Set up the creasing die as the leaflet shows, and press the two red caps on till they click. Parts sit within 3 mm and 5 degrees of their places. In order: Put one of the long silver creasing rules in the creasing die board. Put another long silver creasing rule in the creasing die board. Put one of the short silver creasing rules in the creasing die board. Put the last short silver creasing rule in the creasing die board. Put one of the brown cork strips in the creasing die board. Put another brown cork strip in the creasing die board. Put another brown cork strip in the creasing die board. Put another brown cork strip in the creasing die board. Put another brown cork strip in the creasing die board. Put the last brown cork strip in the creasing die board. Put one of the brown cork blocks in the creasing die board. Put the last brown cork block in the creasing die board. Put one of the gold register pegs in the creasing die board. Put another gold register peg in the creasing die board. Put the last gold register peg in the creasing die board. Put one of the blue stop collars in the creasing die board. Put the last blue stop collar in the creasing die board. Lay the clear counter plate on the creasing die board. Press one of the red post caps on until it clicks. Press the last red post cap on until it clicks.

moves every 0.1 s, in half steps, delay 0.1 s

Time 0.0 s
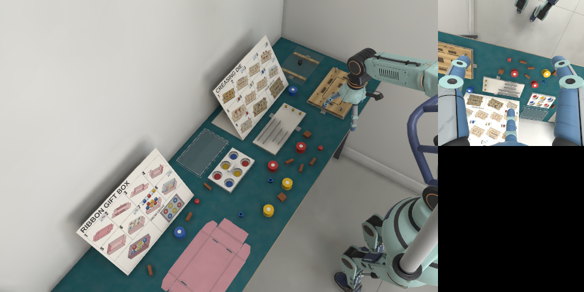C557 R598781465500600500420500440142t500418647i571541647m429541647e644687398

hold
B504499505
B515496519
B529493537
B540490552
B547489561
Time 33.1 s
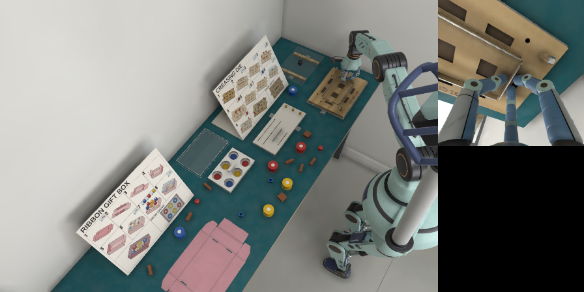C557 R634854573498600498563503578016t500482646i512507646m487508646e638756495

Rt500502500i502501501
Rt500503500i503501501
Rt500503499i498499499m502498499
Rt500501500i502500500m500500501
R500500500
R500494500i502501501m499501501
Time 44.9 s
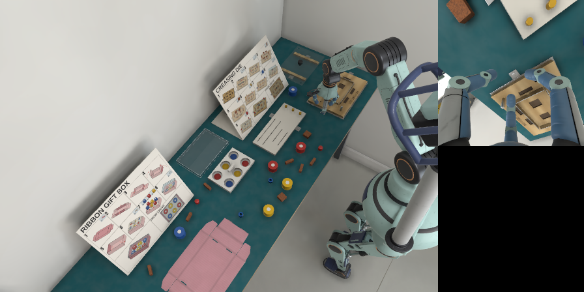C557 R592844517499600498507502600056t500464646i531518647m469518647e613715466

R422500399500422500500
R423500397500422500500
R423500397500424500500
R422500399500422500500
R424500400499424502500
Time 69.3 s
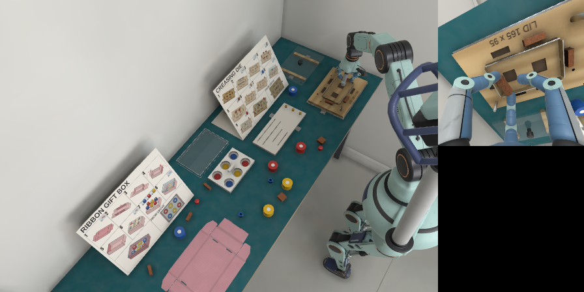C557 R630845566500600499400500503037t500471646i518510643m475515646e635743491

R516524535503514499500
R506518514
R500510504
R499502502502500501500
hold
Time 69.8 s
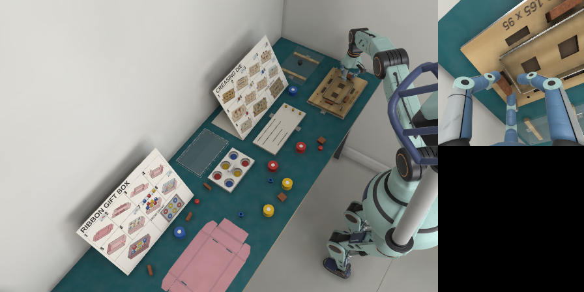C557 R633850572500600500401500512037t500471646i518510643m474515646e637750494

hold
hold
R498502499
R500504500
R500506500
R500508500
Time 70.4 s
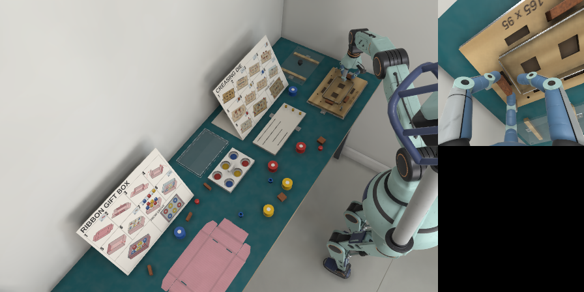C557 R633850572500600500401500512037t500471646i518510643m474515646e637751494

R500510500
R500510500
R500510500
R500512500
R500512500
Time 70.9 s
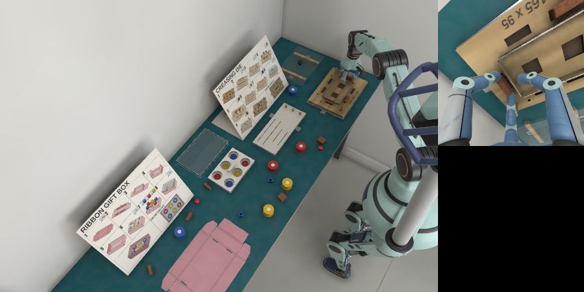C557 R633853572500600500401500512037t500471646i518510643m474515646e637752494

R500510500
R500506500
hold
R500504500
Rm505491498
hold
Rt500503499m502496499
R500502500t500501500m501500500
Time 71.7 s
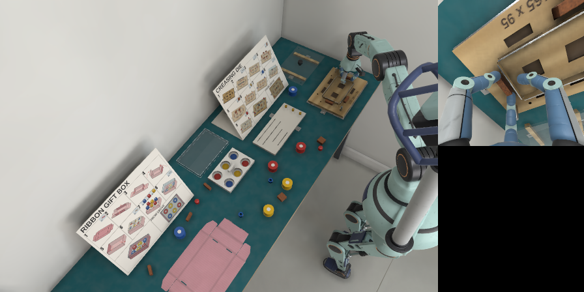C557 R633854572500600500401500512037t500471646i518510643m474515646e636753494

R500500500t500498500i502501500m498501500
Rt500496500i504502500m496502500
Rt500496500
hold
hold
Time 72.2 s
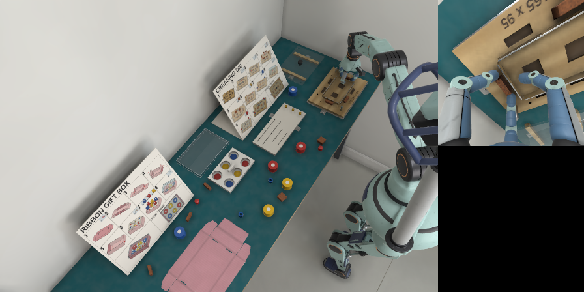C557 R633854572500600500401500512046t500466646i522512643m471518646e636753494

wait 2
R500498500
R500486500
R498468499i504502501m501499500
R491446491500496500500t500498500i507504502m499500500
R482424479500492500500i507505502
R462414460500484500500i506504502
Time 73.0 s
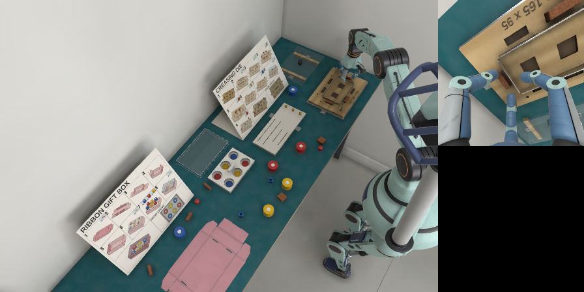C557 R632846571500600500400500510050t500465647i526515645m470517646e635743491

R441414440498476499500
R425430423498470499500
R416454414498466499500m499500500
R413474412498464499500
R413490412497464501500
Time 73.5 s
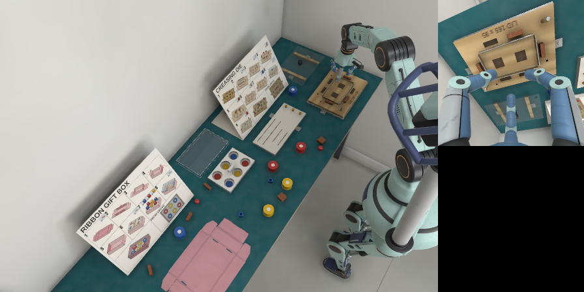C557 R614827552500600501401501484055t500464647i530518646m469518646e625720476

R411498411497464501500
R412500409497464501500
R412500409500464500500
R412500409500464500500
R412500409497464501500
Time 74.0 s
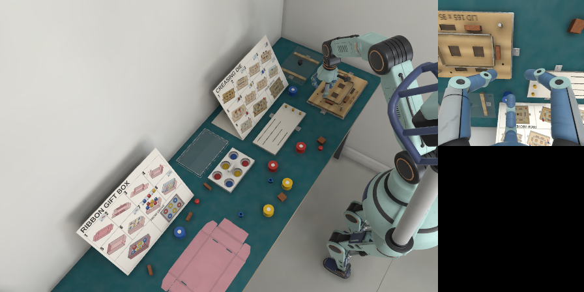C557 R590827528500600501412501452055t500464647i531518646m469518646e614710462

R412500409497464501500
R413500412499466502500
R413500412499466502500
R413500412498464499500
R414500410498464499500
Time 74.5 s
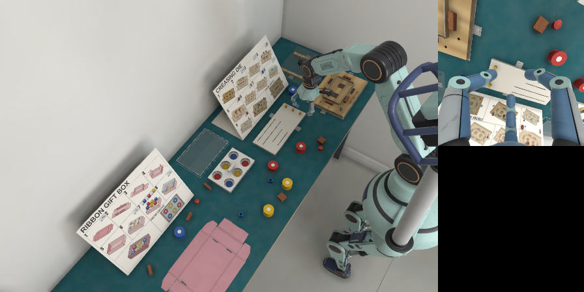C557 R566827504500600501433501426055t500464647i531518646m469518646e604706450

R413500412499464502500
R413500412499464502500
R414500410499466502500
R413500412499466502500
R413500412497464501500
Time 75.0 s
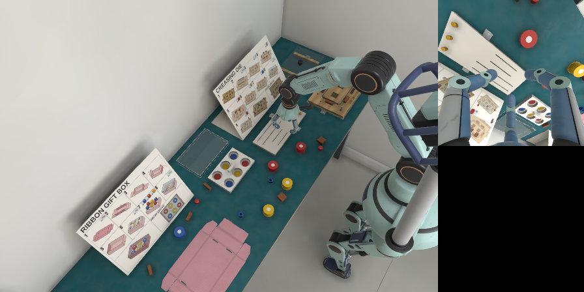C557 R543827479500600501461501408055t500464647i531518646m469518646e594707440

R412500409498464499500
R412500409500464500500
R414500410499464502500
R414500410499464502500
R414500410497466501500
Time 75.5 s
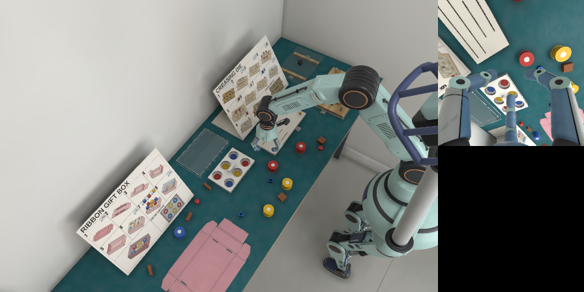C557 R519827455500600501494501400055t500464647i531518646m469518646e583712429

R413500412497466501500
R415500416499466502500
R426500426499470502500
R444500442499476502500
R463500463499484502500
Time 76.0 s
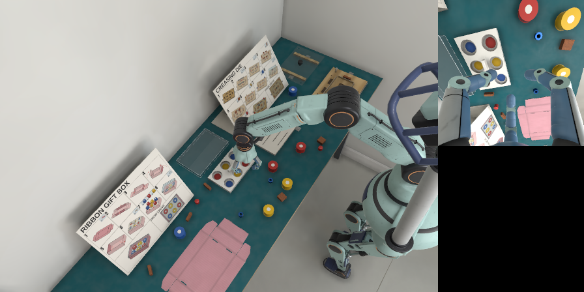C557 R497827433501600500525500403055t500464647i531518646m469518646e571722420

R484500483
R496500495
hold
hold
B502502500
R500500500 B508508500
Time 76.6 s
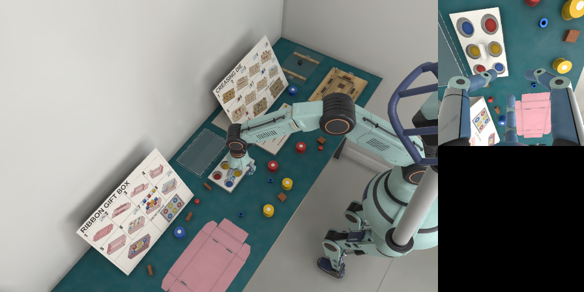C557 R494827429500600500529500404055t500464647i531518646m469518646e570724419

B518515500
B527522500
B534528501
B537532501
R498502499 B537532501
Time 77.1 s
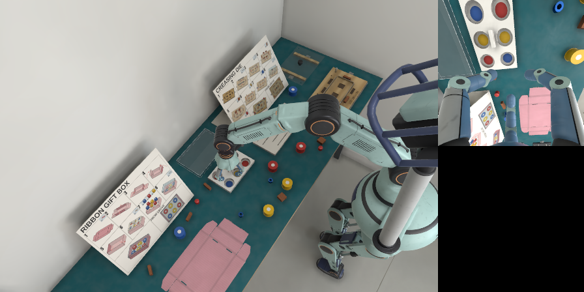C557 R477827428500600500529500404055t500464647i531518646m469518646e551724418

B534529500
B530525500
B523519500
B514512501
hold
